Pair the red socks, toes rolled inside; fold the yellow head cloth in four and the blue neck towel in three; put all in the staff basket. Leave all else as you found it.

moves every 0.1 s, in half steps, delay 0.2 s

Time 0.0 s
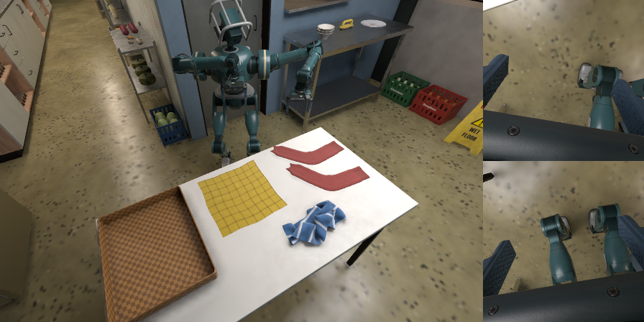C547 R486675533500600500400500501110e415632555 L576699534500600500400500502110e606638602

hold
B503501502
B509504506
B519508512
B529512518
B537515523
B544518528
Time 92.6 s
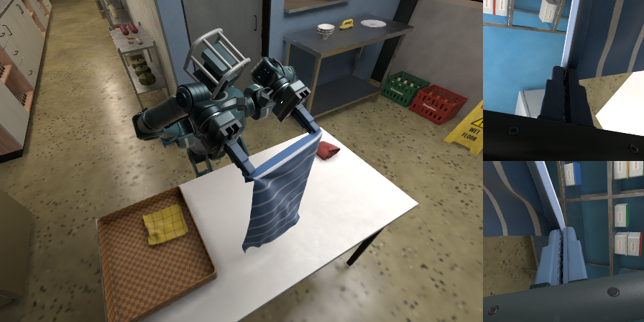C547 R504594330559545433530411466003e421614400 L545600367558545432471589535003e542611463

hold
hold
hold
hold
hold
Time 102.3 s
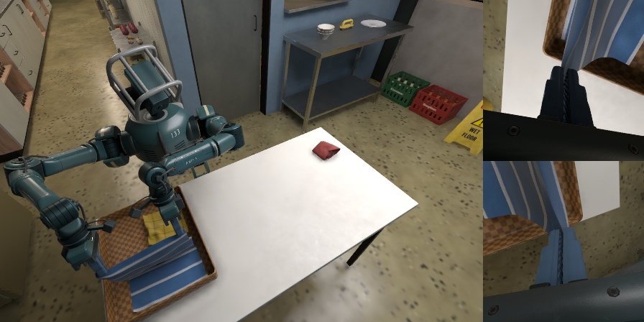C547 R398672304518593468546464419003e329632366 L446671332518593468454536581003e487633403

R517566465510500507500 L519568464511500506500
R503574490517500510500 L506576489516500509500
R490572520525500514500 L490574520523500512500
R477566543530500517500 L476566545531500516500e502532491
R469560554532500517500 L469560554534500518500e502530494
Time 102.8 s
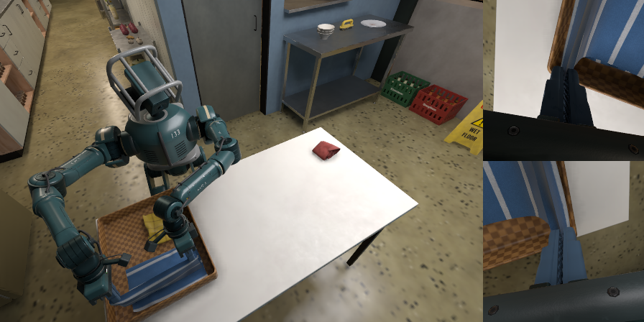C547 R404689293512597478548475416003e345641359 L452689321512597477453526584003e484645397

R468558559534500518500 L468560559534500518500
R468558559534502518500 L467560560533500520500
R467558560534500518500 L467558560533500520500
R466558562534500518500 L467558560532500517500
R471556556530500517500 L469558554531500516500
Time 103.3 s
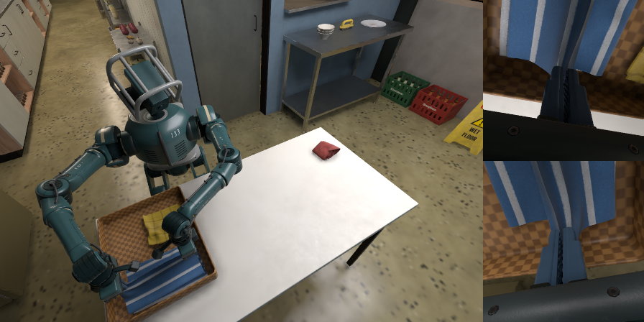C547 R396707307495600508549509413003e347647356 L444707335495600508451491587003e485656395

R485550526519500512500 L486552529520500510500
R500542500509500504500 L499542502509500504500
R505524494503500502500 L505524494
L502508497
R500502500500500500500 Le500494500
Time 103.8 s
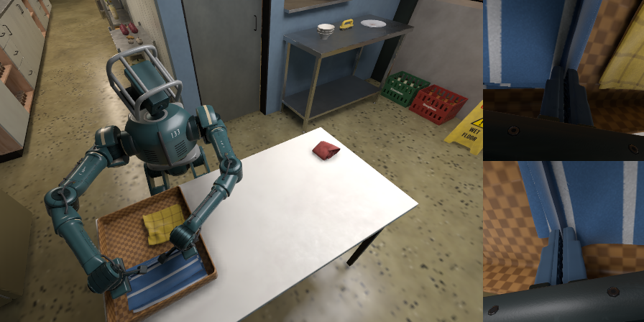C547 R391721316483594529546533418003e349656355 L439721345484594529454466582003e485668395

hold
hold
R498502499498500499517 L499500502498500499516
R496504505486500492500 L496502505486500492500
R492504511471500486533 L494502511474500485534
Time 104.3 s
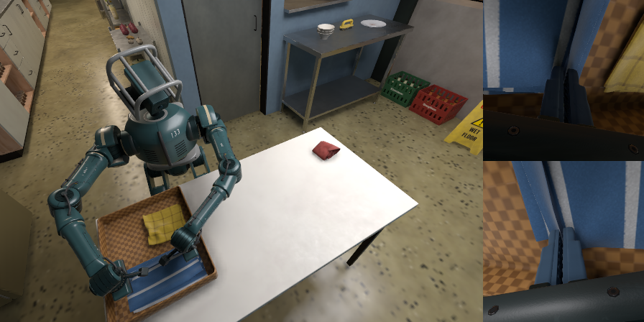C547 R391722316483594530546534418003e351656355 L439722345484594529454466582003e484667394

R491504516466500482500 L493502512466500482500
R492504514469500481500 L493504512468500483500
R497502508481500488500 L495502506482500491500
L499500502494500498500
hold
